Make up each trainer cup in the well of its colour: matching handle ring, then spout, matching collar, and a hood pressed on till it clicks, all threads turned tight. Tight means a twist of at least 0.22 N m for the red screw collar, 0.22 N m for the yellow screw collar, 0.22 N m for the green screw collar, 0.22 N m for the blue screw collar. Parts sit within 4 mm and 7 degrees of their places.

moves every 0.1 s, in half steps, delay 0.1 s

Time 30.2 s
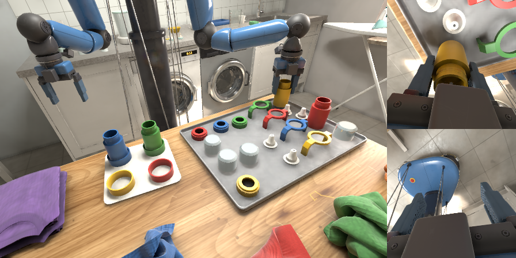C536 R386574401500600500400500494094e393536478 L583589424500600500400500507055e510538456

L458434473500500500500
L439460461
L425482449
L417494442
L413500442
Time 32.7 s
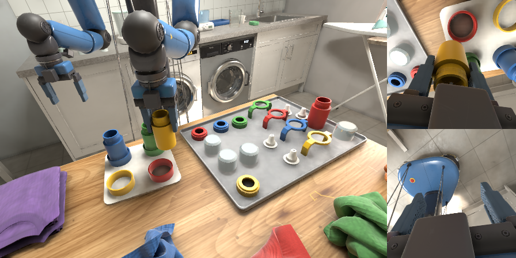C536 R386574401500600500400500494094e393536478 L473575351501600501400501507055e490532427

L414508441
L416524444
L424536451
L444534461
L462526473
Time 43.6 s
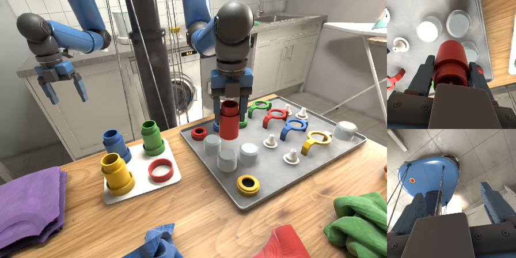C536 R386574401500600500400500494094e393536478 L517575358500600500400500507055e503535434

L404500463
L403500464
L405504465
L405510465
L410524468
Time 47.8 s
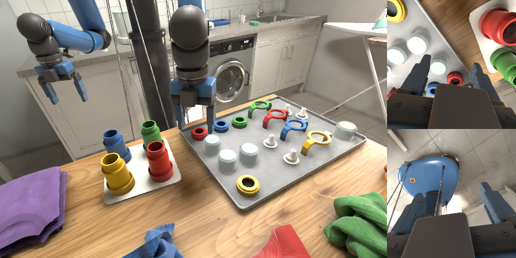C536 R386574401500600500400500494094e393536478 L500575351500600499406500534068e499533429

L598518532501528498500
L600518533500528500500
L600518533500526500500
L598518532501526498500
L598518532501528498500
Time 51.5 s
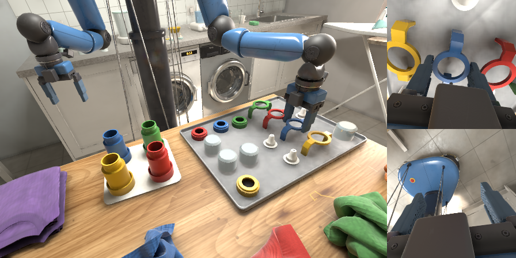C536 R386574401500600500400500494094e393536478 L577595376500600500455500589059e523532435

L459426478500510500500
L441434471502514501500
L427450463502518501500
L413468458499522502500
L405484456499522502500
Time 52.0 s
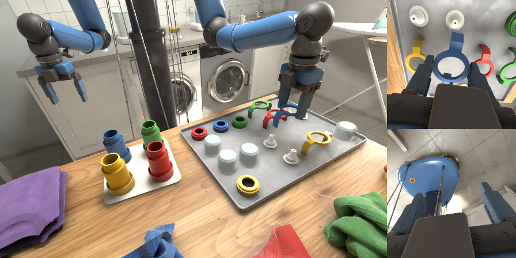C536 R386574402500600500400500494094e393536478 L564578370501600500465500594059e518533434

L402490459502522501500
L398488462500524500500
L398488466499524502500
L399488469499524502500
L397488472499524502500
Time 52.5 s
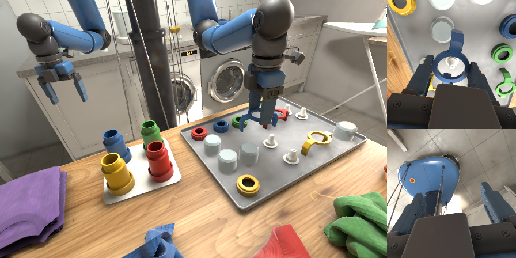C536 R386574401500600500400500494094e393536478 L540574360501600500484500599059e510534432

L395488476499524502500
L395488480502524501500
L396488483502524501500
L394488487499524502500
L394488491499522502500
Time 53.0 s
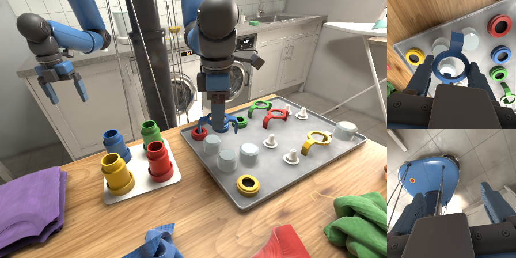C536 R386574401500600500400500494094e393536478 L508571352501600500510500600059e501533429

L395488494500522500500
L393488497500524500500
L393488502499524502500
L393488504501524503500
L394488507501524503500
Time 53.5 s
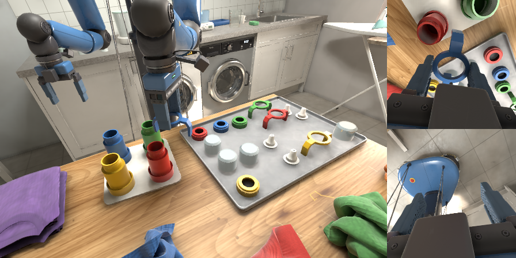C536 R386574401500600500400500494094e393536478 L478568351501600500532500595059e492532427

L394486512499524502500
L396486517491524504500
L398484521485522508500
L412490521482520508500
L426502520481518510500
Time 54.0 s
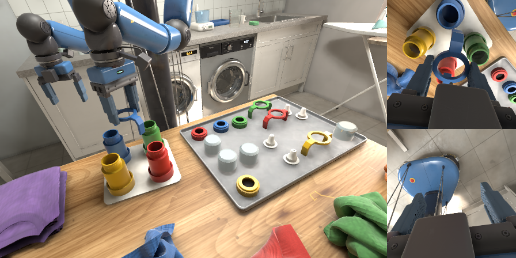C536 R386574401500600500400500494094e393536478 L452564354498600496551505586059e482531427

L450534514483512511500
L470560509483506511500
L486562506483504511500
L493546505483502511500
L496524503489502508500
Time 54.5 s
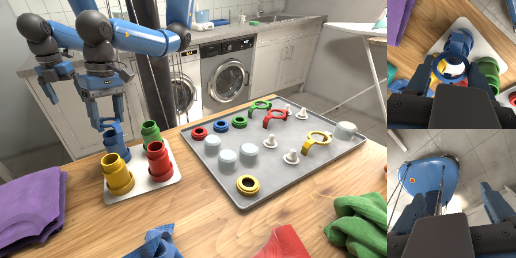C536 R386574401500600500400500494094e393536478 L436574358487597478559525576059e484535438

hold
hold
hold
L502504501
L502508501
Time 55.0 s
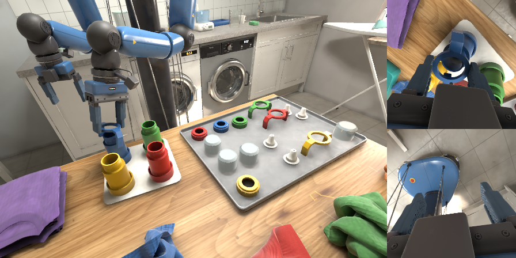C536 R386574401500600500400500494094e393536478 L435577359484595473559531575059e486536441

L502510501
L500510500
L500510500
L497508496
L497504494
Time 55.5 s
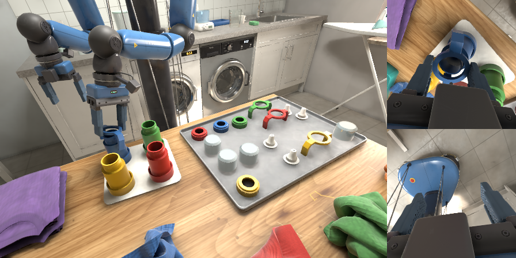C536 R386574402500600500400500494094e393536478 L436579359484595474559531575059e486536442

L497500494
L496498495503500499500
L497502496510500494500
L500504500520500488500
L502506501525500484500
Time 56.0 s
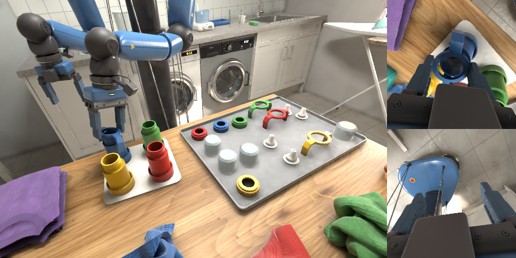C536 R386574402500600500400500494094e393536478 L435580357485596477560527576059e484535438

L500506500525500484500
L499506502523500487500
L501508503519500490500
L503508504513500493500
L503508504
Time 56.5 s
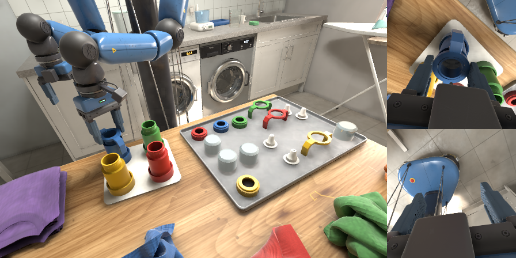C536 R386574401500600500400500494094e393536478 L435582358498600498562502579059e477530427

L502510501
L502512501
L500510500
L500510500
L499510502
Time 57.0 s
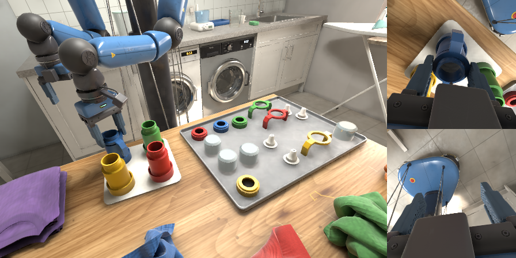C536 R386574401500600500400500494094e393536478 L435585358500600501562500579059e477529426

L501506503
hold
hold
L502502501501500498514
hold
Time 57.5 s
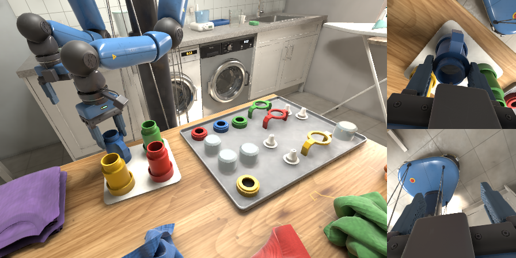C536 R386574402500600500400500494094e393536478 L435586358499600500562500579059e477529426

hold
hold
hold
L500486500
L502466501
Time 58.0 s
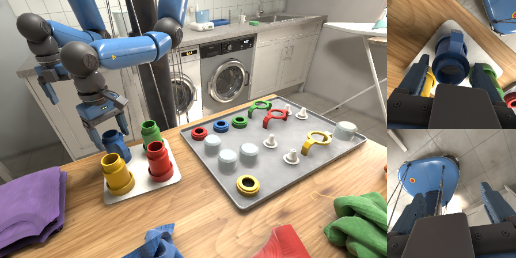C536 R386574401500600500400500494094e393536478 L435586358500600500562500579073e477529426

L509448500500498500500
L522436501500494500500
L547450500500488500500
L575478499501484498500
L597500502501480498500
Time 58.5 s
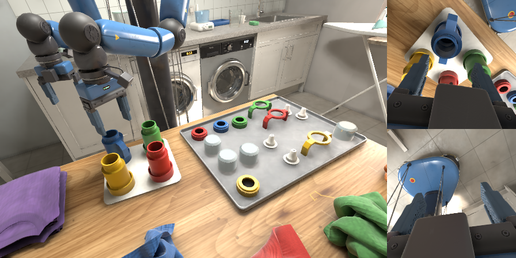C536 R386574401500600500400500494094e393536478 L443573358500600500556500583073e479530427

L606508502500478500500
L608512501500476500500
L606512500501476498500
L606512500501476498500
L606512500500476500500
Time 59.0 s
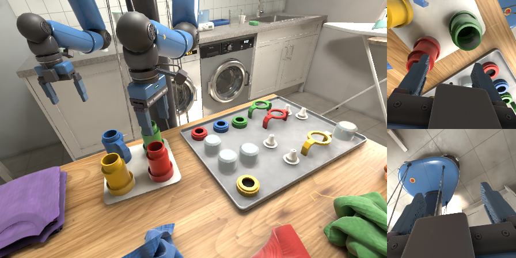C536 R386574401500600500400500494094e393536478 L472576358500600500537500593073e490534433

L608512501500476500500
L608512501499478497500
L608514501499478497500
L608512501501476498500
L606512500501476498500
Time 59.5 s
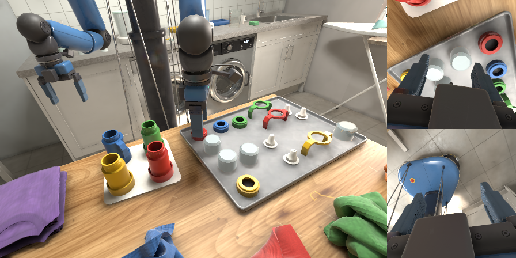C536 R386574401500600500400500494094e393536478 L502579359500600500515500599073e499536437

L607512498498476499500
L606512500500476500500
L608512501501476498500
L608512501499476497500
L607512498499478497500
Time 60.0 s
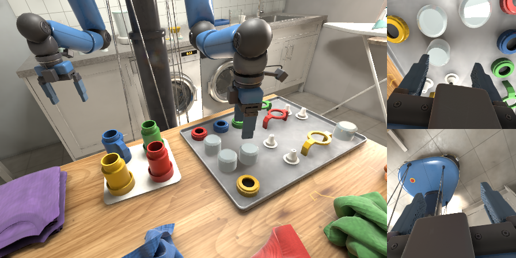C536 R386574401500600500400500494094e393536478 L532583359500600501492499600073e507535434

L607512498501478498500
L607510498500476500500
L606510500498476499500
L608512501499476497500
L606514500501476498500
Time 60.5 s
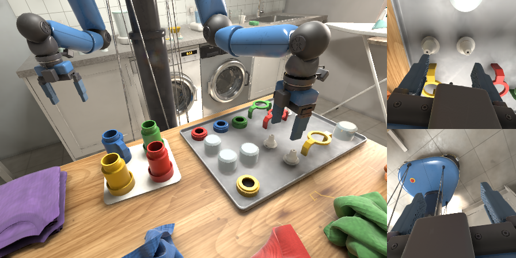C536 R386574401500600500400500494094e393536478 L562587359500600500470500595073e519530427

L605514499501478498500
L587516499498482499500
L562518499498486499500
L532514499501492498500
L512506499
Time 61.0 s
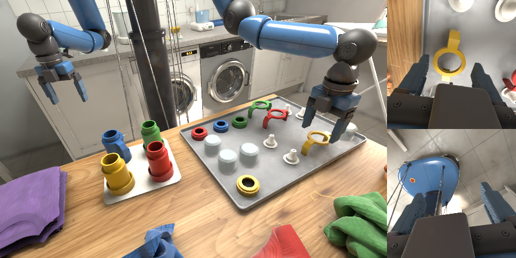C536 R386574401500600500400500494094e393536478 L585591359499600500454499589073e534521419

hold
hold
hold
L498508499
L498516499
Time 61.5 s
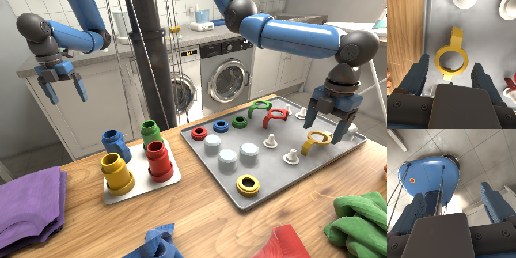C536 R386574401500600500400500494094e393536478 L586592359500600501453499588073e535520418

L498518499498500499500
L500514500
L499510502
L500506500500500500460
L500504500500500500460
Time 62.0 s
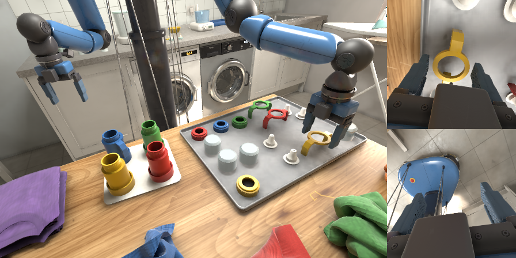C536 R386574401500600500400500494094e393536478 L586596359500600500453500588073e535519418

L500502500500500500460
L500502500500500500460
L500500500500500500490
L500500500500500500490
L500500500500500500490
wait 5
L498480499
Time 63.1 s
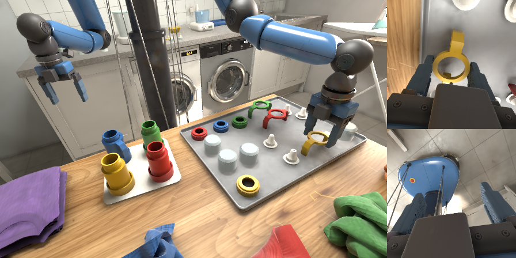C536 R386574401500600500400500494094e393536478 L586597359500600500453500588059e535519418

L496456500
L478434502499506502500
L456424502499510502500
L430432499500516500500
L411448500502520501500
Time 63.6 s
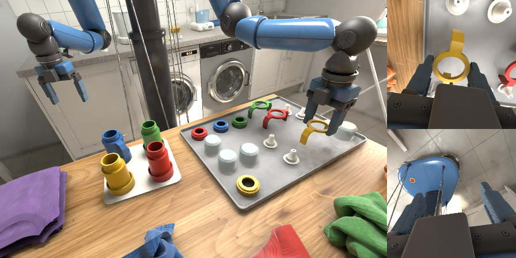C536 R386574401500600500400500494094e393536478 L583586359500600499456501590059e531523421

L399468498502522501500
L394482495502524501500
L392490495502524501500
L393490493501524503500
L394490491501524503500
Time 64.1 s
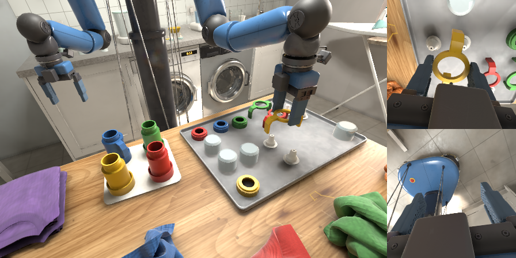C536 R386574401500600500400500494094e393536478 L554575358501600500477500597059e516531427

L393488488499524502500
L394488487500524500500
L395490485502524501500
L396490483501524503500
L395488480499524502500
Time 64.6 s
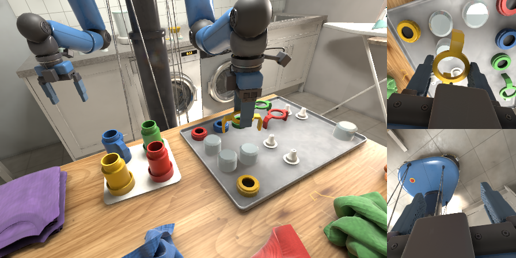C536 R386574401500600500400500494094e393536478 L524572355501600500500500600059e506533429

L395488480500524500500
L396488479500524500500
L397488477499524502500
L398488475499524502500
L397490472499524502500
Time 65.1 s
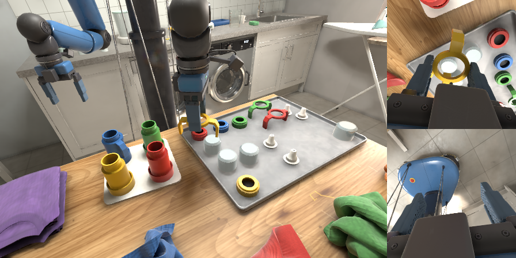C536 R386574401500600500400500494094e393536478 L495569349501600500523500597059e497532426

L398492471499524502500
L399492469492524502500
L399492469484524505500
L401498470481524506500
L404508467478524507500
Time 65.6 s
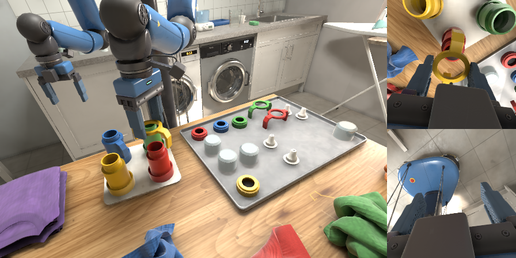C536 R386574401500600500400500494094e393536478 L467566341499600494545506589059e487528419

L415526468478522507500
L428540473480518508500
L453544482480512508500
L480538491480506508500
L495522497487502507500
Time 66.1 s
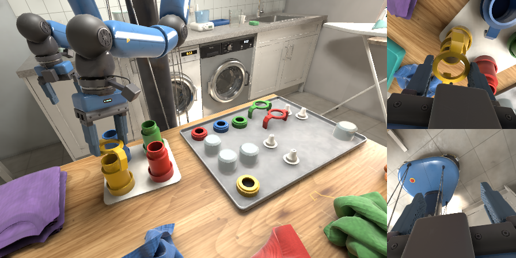C536 R386574401500600500400500494094e393536478 L445574333491597477559524577059e481527420

hold
hold
L502502501
hold
hold
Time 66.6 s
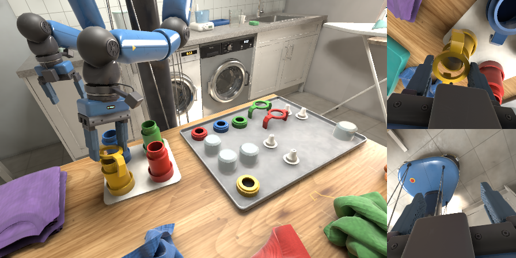C536 R386574402500600500400500494094e393536478 L445577333488595472559530575059e482529423

L500502500
L500506500
L500510500498500499500
L500510500
L499508497
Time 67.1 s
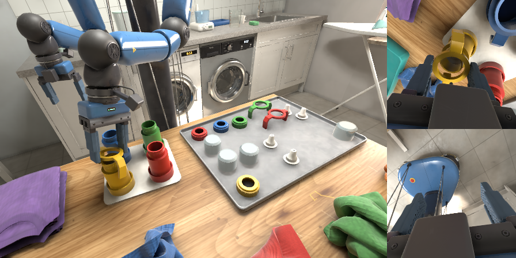C536 R386574401500600500400500494094e393536478 L445578333488595471559530575059e482529423

L497502494
L498500492
L498500495501500498500
L499502497508500498500
L498504499518500492500
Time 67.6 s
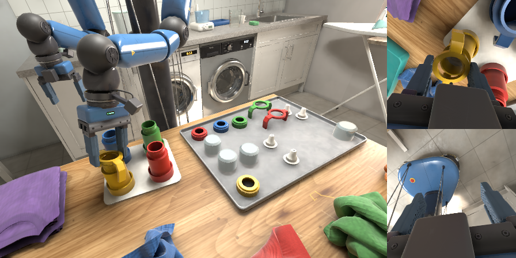C536 R386574401500600500400500494094e393536478 L444580331488595471559530575059e482528422

L500506500526500489500
L500506500526500489500
L502506501525500491500
L501506503523500492500
L501508503515500492500
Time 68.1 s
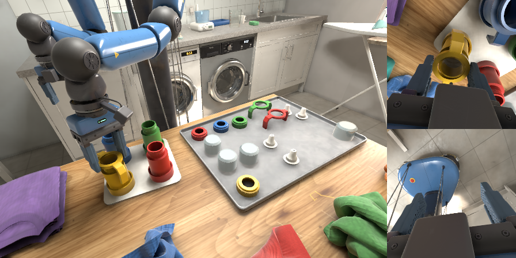C536 R386574401500600500400500494094e393536478 L444582331497600493561507579059e477520409

L501508503
L501510503
L501510503
L499510502
L500512500
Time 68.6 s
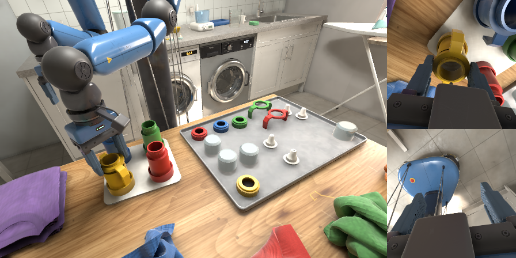C536 R386574401500600500400500494094e393536478 L444584332501600500561500579059e475516405

L500510500
L502506501
hold
hold
hold
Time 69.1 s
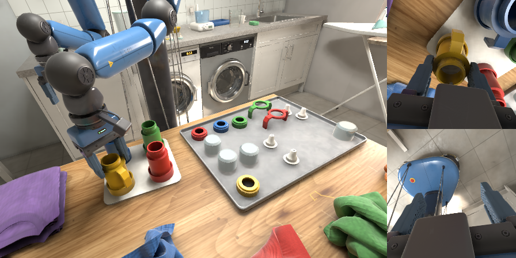C536 R386574401500600500400500494094e393536478 L444586332500600500561500579059e475516405

hold
L500502500500500500514
hold
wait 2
L500498500
L500482500
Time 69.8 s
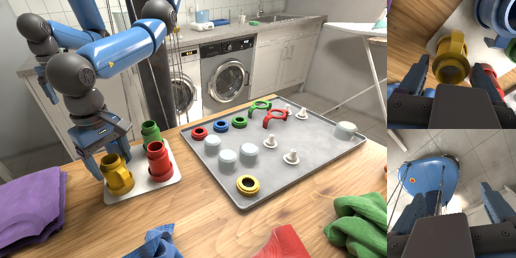C536 R386574401500600500400500494094e393536478 L444587332500600500561500579073e475516405

L500464500
L504448505500498500500
L513438509500496500500
L533454522500492500500
L556480539502484501495
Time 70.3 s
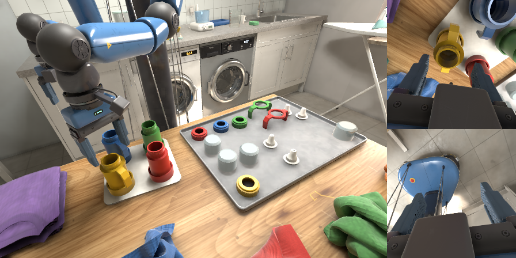C536 R386574401500600500400500494094e393536478 L446574333500600499559501580073e476518407

L573500550502480501500
L581508557501478498500
L585510561501476498500
L586510559500476500500
L584512559500476500500
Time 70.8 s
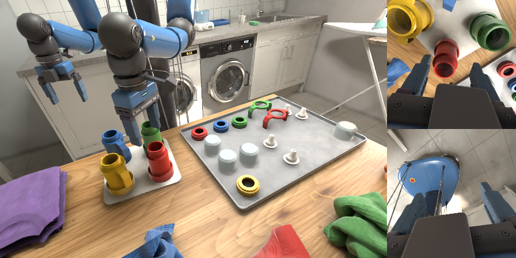C536 R386574401500600500400500494094e393536478 L467575348500600499542501591068e487530422

L583512560503476499500
L584512559503476499500
L584512559501476498500
L583514560501476498500
L583514560500478500500
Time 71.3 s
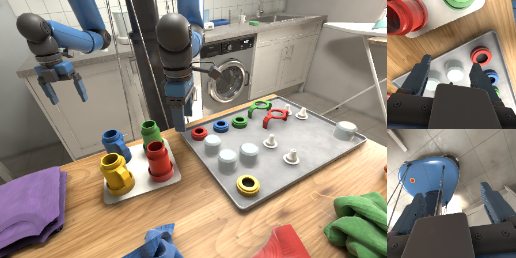C536 R386574401500600500400500494094e393536478 L491578365500600500520500598068e496537441

L583514558500478500500
L583514558501476498500
L584514559501476498500
L584514559501476498500
L583514558501476498500
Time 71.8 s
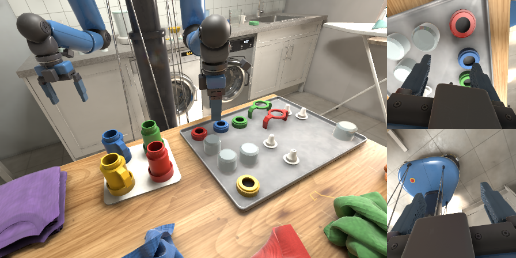C536 R386574401500600500400500494094e393536478 L514582381500600500497500600068e499539457

L583512558501478498500
L584514559501478498500
L584514559501476498500
L584514559501476498500
L584512556501478498500
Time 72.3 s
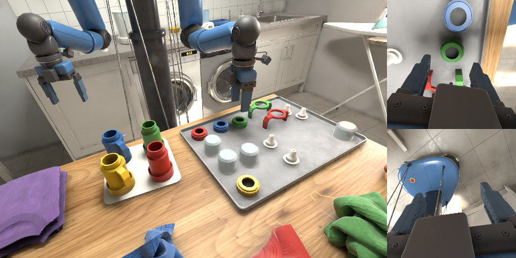C536 R386574402500600500400500494094e393536478 L535585396500600500477500597068e497539465

L584514556501478498500
L582518555501478498500
L565520544501482498500
L544520528501488498500
L525514513501494498500
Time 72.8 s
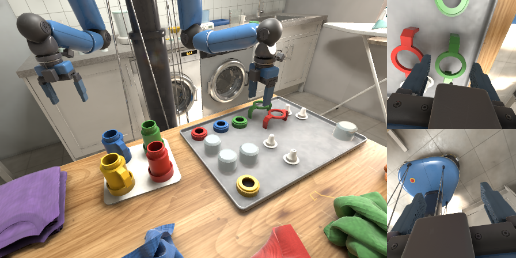C536 R386574401500600500400500494094e393536478 L556590411500600500458500591068e496539463

hold
L500500500
hold
hold
L500506500
